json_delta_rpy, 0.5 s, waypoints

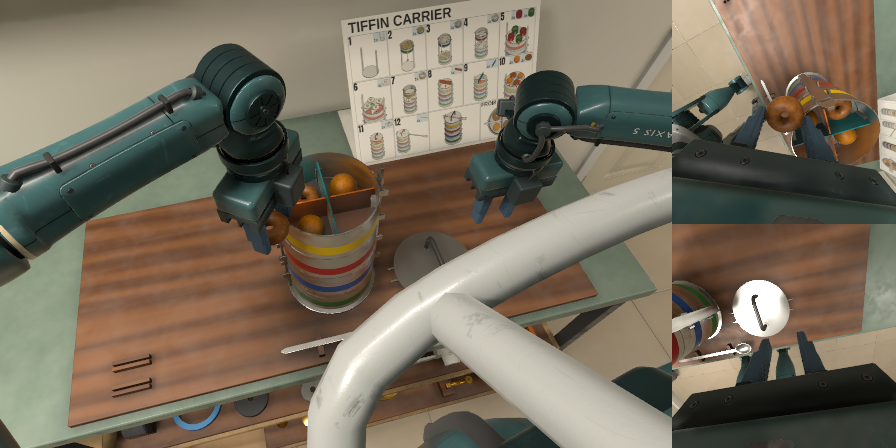R 414 -254 194, 1 0 -100, -11 -99 0, 36. L 443 75 291, 0 0 -100, 75 -67 -1, 50. Base. Camera 129 99 748, 52 -18 -83, -35 -94 -2

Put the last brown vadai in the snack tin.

{"right": {"position": {"x": 0.1, "y": -0.3, "z": -0.1}}, "left": {"position": {"x": 10.8, "y": -119.1, "z": -6.8}, "rotation": {"roll": -0.1, "pitch": 0.1, "yaw": -9.9}, "grip": 0.44}, "base": {"forward": -0.2, "left": -0.2, "turn_left": 0.0}}
